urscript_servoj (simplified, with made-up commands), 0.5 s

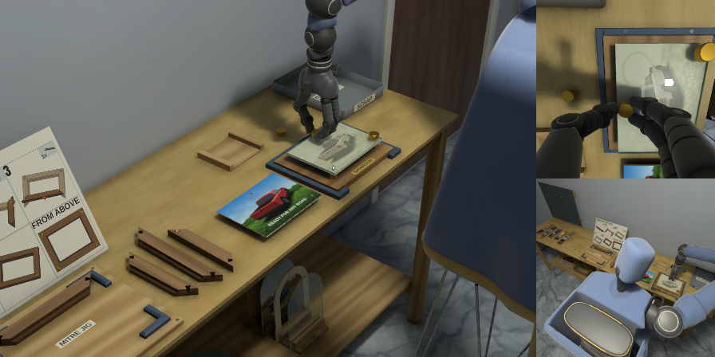R joints 109 36 -123 115 -65 5 -11, 682 -183 69, 0 0 -100, -100 4 0, 13, tips 0 -22 176, 15 14 178, -15 15 178. Torso joints 649. Base. Camera -494 1402 1253, 53 -63 -56, -76 -65 0
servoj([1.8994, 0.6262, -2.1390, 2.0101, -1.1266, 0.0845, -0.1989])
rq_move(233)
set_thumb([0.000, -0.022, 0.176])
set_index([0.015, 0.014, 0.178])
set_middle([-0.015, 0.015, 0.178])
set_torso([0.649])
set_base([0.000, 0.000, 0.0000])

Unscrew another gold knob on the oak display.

servoj([1.9494, 0.5980, -2.2134, 2.0176, -1.0612, 0.0992, -1.1606])
rq_move(255)
set_thumb([0.000, -0.009, 0.171])
set_index([0.015, 0.004, 0.174])
set_middle([-0.015, 0.003, 0.174])
set_torso([0.650])
set_base([0.000, 0.000, 0.0007])
